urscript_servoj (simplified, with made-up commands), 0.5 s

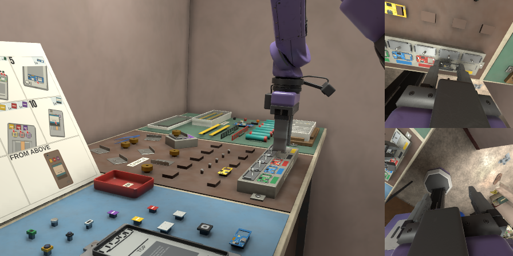R joints 151 68 69 122 1 -139 109, 337 -257 308, 0 0 -100, 0 -100 0, 94. L joints 130 -3 40 90 -20 -61 104, 484 -5 54, 0 0 -100, 55 -83 0, 45. Torso joints 688. Base. Camera -70 591 252, 83 -52 -21, -52 -85 3
right: servoj([2.6302, 1.1819, 1.2053, 2.1281, 0.0224, -2.4234, 1.9092])
right: rq_move(0)
left: servoj([2.2668, -0.0530, 0.6991, 1.5706, -0.3413, -1.0689, 1.8180])
left: rq_move(132)
set_torso([0.688])
set_base([0.000, 0.000, 0.0000])

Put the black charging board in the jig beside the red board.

left: servoj([2.2582, -0.0610, 0.6892, 1.5883, -0.3540, -1.0363, 1.8202])
left: rq_move(143)
set_base([0.000, 0.000, -0.0003])
